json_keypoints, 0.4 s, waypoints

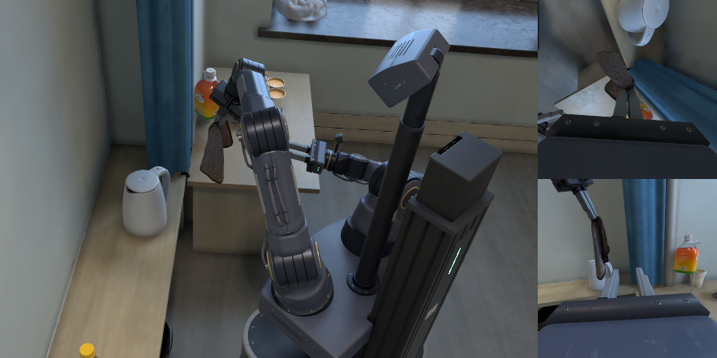R 433 -179 226, 79 60 14, 60 -80 0, 30. L 525 23 379, 43 0 -90, 86 30 42, 3. Camera -473 954 1403, 48 -56 -67, -71 -70 9
{"right": {"points": [338.4, -250.6, 209.1, 417.9, -158.9, 226.6, 448.2, -198.8, 226.4]}, "left": {"points": [472.8, 22.5, 486.7, 535.0, 26.3, 383.5, 514.8, 19.4, 373.8]}}

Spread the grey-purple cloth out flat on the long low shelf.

{"right": {"points": [332.3, -195.1, 201.6, 408.2, -104.7, 234.7, 438.9, -144.3, 234.6]}, "left": {"points": [471.6, 24.8, 489.8, 532.6, 27.8, 386.0, 515.2, 21.6, 377.6]}}
